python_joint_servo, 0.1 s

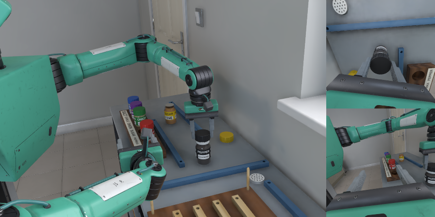R joints 88 41 -108 110 10 44 -115, 444 19 200, -37 93 -1, 93 37 -1, 84. L joints 97 42 -101 96 93 -83 152, 621 228 114, 1 1 -100, -99 -16 -1, 52. Torso joints 538. Base. Camera 698 -781 639, -19 91 -38, 98 17 -9
right.servo_j([1.530, 0.720, -1.886, 1.926, 0.174, 0.764, -2.015])
right.gripper.move(0.084)
left.servo_j([1.686, 0.741, -1.766, 1.674, 1.628, -1.445, 2.653])
left.gripper.move(0.052)
torso.move(0.538)
base.move(0.000, 0.000, 0.000)

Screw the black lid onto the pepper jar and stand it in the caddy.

left.servo_j([1.685, 0.743, -1.783, 1.678, 1.624, -1.421, 2.794])
left.gripper.move(0.042)
